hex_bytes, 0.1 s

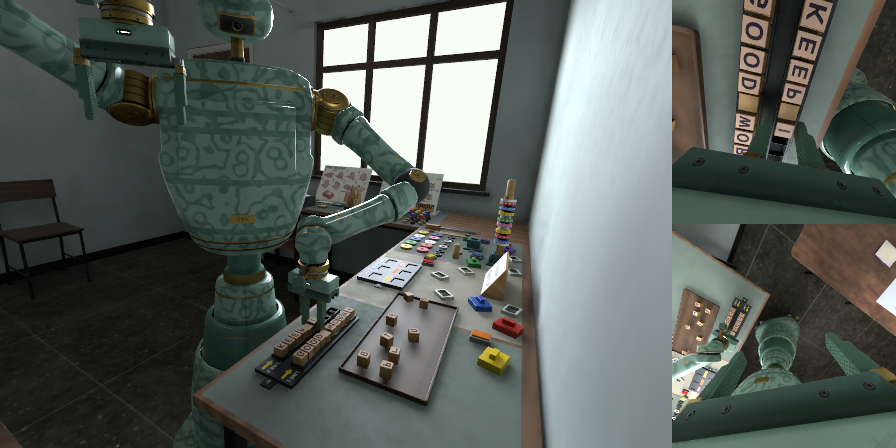R -305 -32 517, 0 100 0, -96 0 -27, 110. L -39 407 675, 1 100 1, -87 0 49, 31. Base. Camera 437, 1 24 97, 100 -4 0

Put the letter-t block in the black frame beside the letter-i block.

8008008008008008000007FB7FF7E3800800800B7E800800800
